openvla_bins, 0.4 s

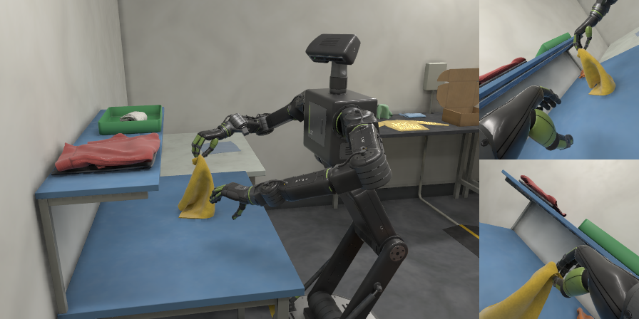R -159 -13 1685, -44 90 -2, -69 -36 -63, 3, tips 17 41 123, 21 60 125, 4 58 125, -13 54 122, -28 56 109. L -44 160 1400, -43 69 58, 67 67 -30, 67, tips 15 -6 124, 21 -88 125, 4 -88 125, -12 -89 122, -27 -89 109. Base. Camera 1574, -1 -95 -31

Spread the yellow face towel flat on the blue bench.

144 92 91 125 114 125 0 128 128 128 128 128 128 128 128 128 128 128 128 128 128 128 133 127 119 130 139 137 179 128 128 128 128 128 128 128 128 128 128 128 128 128 128 128 128 128 128
